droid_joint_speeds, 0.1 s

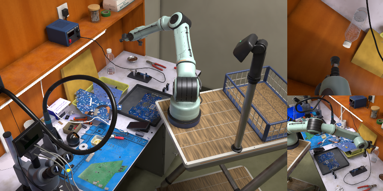R joints 110 64 49 83 -42 0 124, 418 -857 268, 58 -62 -53, 26 75 -60, 0. Camera 775 1071 1356, -20 -75 -63, -96 27 -2

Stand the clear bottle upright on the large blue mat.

[-0.16, -0.02, -0.26, 0.10, 0.16, -0.26, -0.02, 0.00]
